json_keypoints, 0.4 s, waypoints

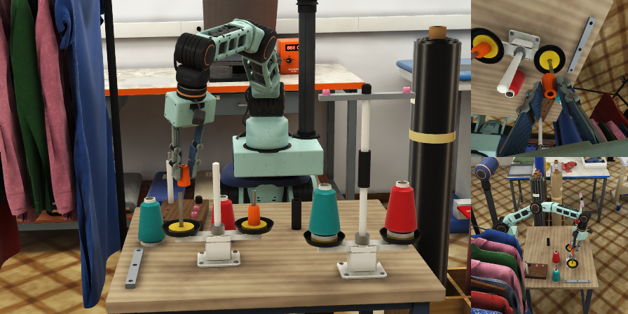R 586 -224 231, -22 -13 -97, 50 -86 0, 26. Base. Camera 2078 -131 656, -97 2 -26, 2 100 -2
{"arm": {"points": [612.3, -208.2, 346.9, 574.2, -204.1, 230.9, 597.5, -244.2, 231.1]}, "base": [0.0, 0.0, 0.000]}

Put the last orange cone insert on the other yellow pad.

{"arm": {"points": [608.9, -219.0, 327.7, 574.0, -218.7, 211.4, 592.9, -251.3, 211.7]}, "base": [-0.1, 0.0, 0.000]}
